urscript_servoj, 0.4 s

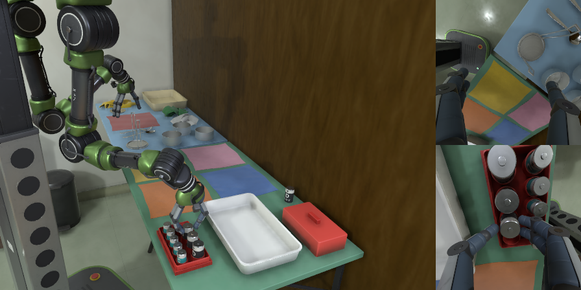R joints 76 -21 119 29 -75 127, 193 -485 863, -5 2 -100, -90 43 5, 33, tips 0 -25 145, 12 25 146, -12 25 146. L joints -5 -2 131 -10 -90 -168, 462 203 1026, 0 0 -100, 98 17 0, 126, tips 0 75 145, 12 -74 147, -12 -74 147. Torso joints 698. Base. Camera -408 -1111 1523, 70 60 -40, 66 -75 3
servoj([1.3278, -0.3662, 2.0853, 0.5038, -1.3059, 2.2247]) # right
rq_move(189) # right
set_thumb([0.000, -0.025, 0.145]) # right
set_index([0.012, 0.025, 0.146]) # right
set_middle([-0.012, 0.025, 0.146]) # right
servoj([-0.0960, -0.0395, 2.2905, -0.1718, -1.5707, -2.9329]) # left
rq_move(0) # left
set_thumb([0.000, 0.075, 0.145]) # left
set_index([0.012, -0.074, 0.147]) # left
set_middle([-0.012, -0.074, 0.147]) # left
set_torso([0.698])
set_base([0.000, 0.000, 0.0000])

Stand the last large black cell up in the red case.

servoj([1.3269, -0.3613, 2.1124, 0.4993, -1.3334, 2.2414]) # right
rq_move(176) # right
set_thumb([0.000, -0.029, 0.145]) # right
set_index([0.012, 0.028, 0.146]) # right
set_middle([-0.012, 0.028, 0.146]) # right
set_base([0.000, 0.000, -0.0001])
